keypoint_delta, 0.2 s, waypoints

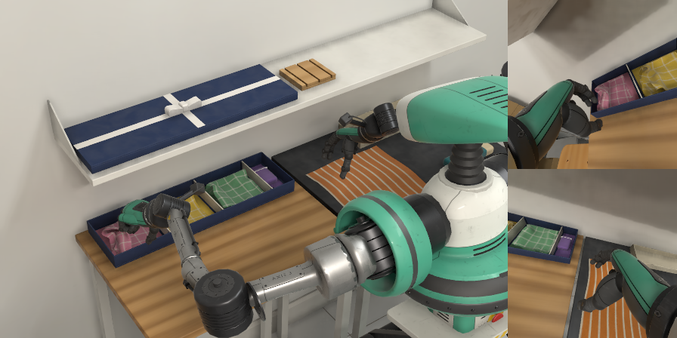R 215 1217 1634, -31 94 -17, -34 5 94, 81, tips 15 -2 124, 24 95 125, 6 95 125, -10 40 66, -21 39 60. L -267 1227 1372, -13 98 16, 73 20 -65, 35, tips 15 -22 124, 24 -72 125, 6 -72 125, -10 -40 66, -21 -39 59. Base. Camera 2119, 0 60 80, 100 0 0

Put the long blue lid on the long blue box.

R510501498502498501505502492t500500500i500500500m500500500r500500499l500500500 L497502498495500503501501496t500500500i500500500m500500500r500500499l501500500 B500499500
